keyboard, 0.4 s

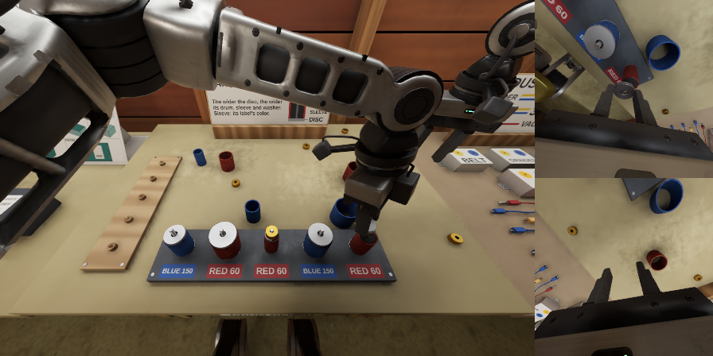R 339 245 301, 0 100 0, -96 0 27, 43. L 181 288 163, 17 97 -19, 72 1 70, 34. Base. Head 0 47. Camera 1259, 0 73 68, 100 0 0

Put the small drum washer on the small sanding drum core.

L> d20 f6 s3 q1 x3
